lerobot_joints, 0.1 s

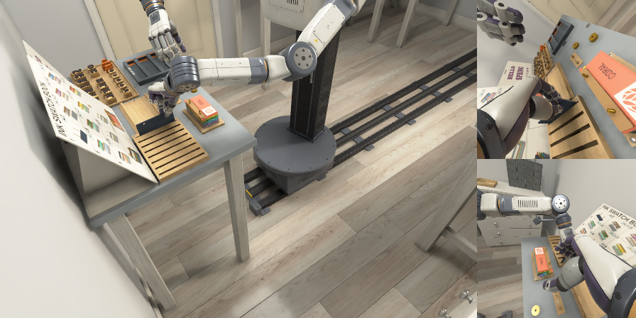R joints 95 51 -94 102 114 -40 4, 550 -85 986, -17 41 -90, 73 67 17, 74, tips 15 2 125, 21 91 126, 4 91 125, -12 92 122, -28 94 108. L joints 65 4 -42 48 78 -75 -82, 687 -26 863, 27 -16 -95, 22 97 -10, 0, tips 15 -41 124, 23 -53 125, 6 -54 126, -9 -41 59, -21 -40 53. Torso joints 620. Base. Camera 1072 717 1467, -46 -51 -72, -69 72 -6
{"right_j1.pos": 95.1, "right_j2.pos": 51.3, "right_j3.pos": -94.1, "right_j4.pos": 101.8, "right_j5.pos": 114.2, "right_j6.pos": -40.1, "right_j7.pos": 4.2, "right_grip.pos": 77, "right_thumb_x.pos": 14.9, "right_thumb_y.pos": 2.3, "right_thumb_z.pos": 124.6, "right_index_x.pos": 20.6, "right_index_y.pos": 91.1, "right_index_z.pos": 125.5, "right_middle_x.pos": 4.3, "right_middle_y.pos": 90.8, "right_middle_z.pos": 125.4, "right_ring_x.pos": -12.3, "right_ring_y.pos": 92.0, "right_ring_z.pos": 121.6, "right_little_x.pos": -27.8, "right_little_y.pos": 93.5, "right_little_z.pos": 107.5, "left_j1.pos": 65.1, "left_j2.pos": 4.5, "left_j3.pos": -42.5, "left_j4.pos": 48.4, "left_j5.pos": 78.5, "left_j6.pos": -75.5, "left_j7.pos": -81.6, "left_grip.pos": 0, "left_thumb_x.pos": 14.9, "left_thumb_y.pos": -41.1, "left_thumb_z.pos": 124.4, "left_index_x.pos": 22.8, "left_index_y.pos": -53.5, "left_index_z.pos": 125.2, "left_middle_x.pos": 5.5, "left_middle_y.pos": -54.1, "left_middle_z.pos": 125.7, "left_ring_x.pos": -9.5, "left_ring_y.pos": -40.6, "left_ring_z.pos": 58.6, "left_little_x.pos": -21.1, "left_little_y.pos": -39.9, "left_little_z.pos": 53.1, "t1.pos": 620.4, "forward.pos": 0.0, "left.pos": 0.0, "turn_left.pos": 0.0}

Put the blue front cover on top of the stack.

{"right_j1.pos": 95.1, "right_j2.pos": 51.4, "right_j3.pos": -94.1, "right_j4.pos": 101.9, "right_j5.pos": 114.2, "right_j6.pos": -40.1, "right_j7.pos": 4.2, "right_grip.pos": 77, "right_thumb_x.pos": 14.9, "right_thumb_y.pos": 2.9, "right_thumb_z.pos": 124.3, "right_index_x.pos": 20.6, "right_index_y.pos": 91.3, "right_index_z.pos": 125.6, "right_middle_x.pos": 4.3, "right_middle_y.pos": 90.4, "right_middle_z.pos": 125.4, "right_ring_x.pos": -12.4, "right_ring_y.pos": 91.9, "right_ring_z.pos": 121.7, "right_little_x.pos": -28.0, "right_little_y.pos": 93.1, "right_little_z.pos": 107.6, "left_j1.pos": 66.6, "left_j2.pos": 4.7, "left_j3.pos": -42.1, "left_j4.pos": 49.3, "left_j5.pos": 78.5, "left_j6.pos": -76.9, "left_j7.pos": -79.9, "left_grip.pos": 0, "left_thumb_x.pos": 17.0, "left_thumb_y.pos": -57.3, "left_thumb_z.pos": 118.0, "left_index_x.pos": 21.7, "left_index_y.pos": -47.4, "left_index_z.pos": 122.4, "left_middle_x.pos": 5.2, "left_middle_y.pos": -45.1, "left_middle_z.pos": 121.3, "left_ring_x.pos": -10.5, "left_ring_y.pos": -41.6, "left_ring_z.pos": 56.7, "left_little_x.pos": -21.1, "left_little_y.pos": -40.9, "left_little_z.pos": 51.1, "t1.pos": 620.5, "forward.pos": 0.1, "left.pos": 0.0, "turn_left.pos": 0.0}
